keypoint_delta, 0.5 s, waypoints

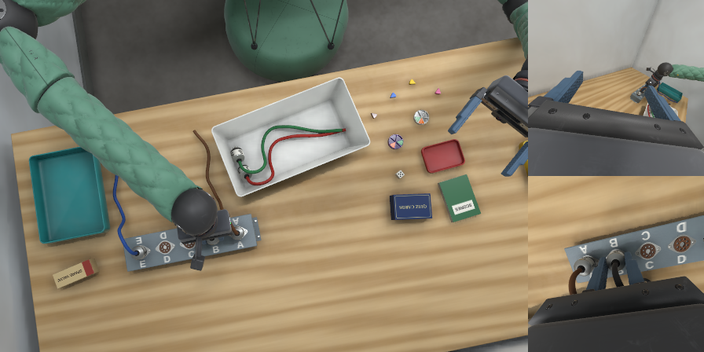R -122 1031 -28, 5 96 -26, -98 0 -19, 30. L 390 761 136, -63 7 -77, -77 -3 63, 110. Camera 1105, 0 99 11, 100 0 0

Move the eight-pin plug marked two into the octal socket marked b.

R498513501493499497512500501 L499501499
